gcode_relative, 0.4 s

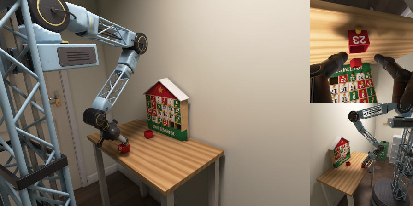R 415 87 81, 65 14 -75, 1 98 19, 60, tips 0 -43 176, 30 125 157, 0 40 178, -30 125 157. Camera -294 -697 562, 78 57 -25, 57 -82 -7

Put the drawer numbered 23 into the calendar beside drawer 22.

G91 G1 X1.8 Y0.2 Z-37.6 A0.0 B0.0 C0.0 S59.4
